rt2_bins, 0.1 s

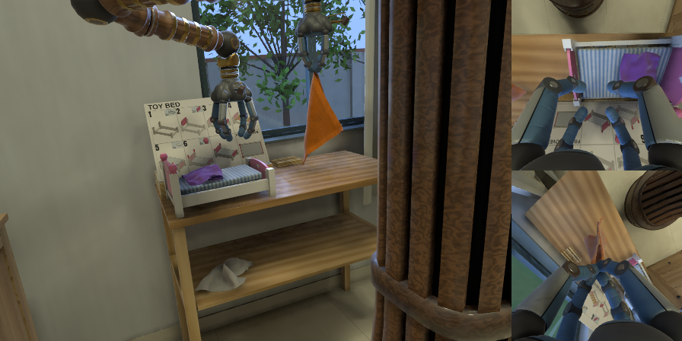R 674 -168 1157, 0 0 -100, -18 98 0, 0, tips 0 -6 176, 12 0 180, -1 12 178, -12 1 178. L 648 162 966, 0 0 -100, -69 73 0, 61, tips 0 40 179, 40 0 179, 0 -40 179, -40 0 179. Base. Camera -446 514 1144, 90 -34 -26, -37 -92 -8

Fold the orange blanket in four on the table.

0 128 128 128 128 128 128 255 128 128 128 128 128 128 128 128 128 128 128 128 128 128 128 128 128 128 176 128 128 128 128 128 128 128 128 128 128 128 128 128 128 128
